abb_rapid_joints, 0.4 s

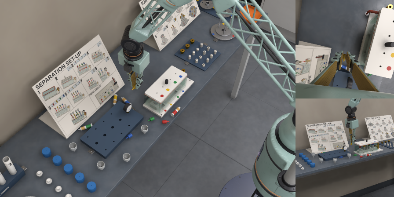R joints -12 44 105 -15 30 -70, 798 119 84, 6 -12 -99, -100 -8 -5, 14. Torso joints 160. Camera 30 1064 1492, 37 -50 -78, -80 -60 1
MoveAbsJ [-12.0,43.6,105.0,-14.7,30.2,-69.6], vmax, fine, tool0;
g_MoveTo 14.1;
Set_torso [160.5];

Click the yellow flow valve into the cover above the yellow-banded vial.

MoveAbsJ [-21.1,42.0,108.1,-48.2,40.5,-38.3], vmax, fine, tool0;
g_MoveTo 0.0;
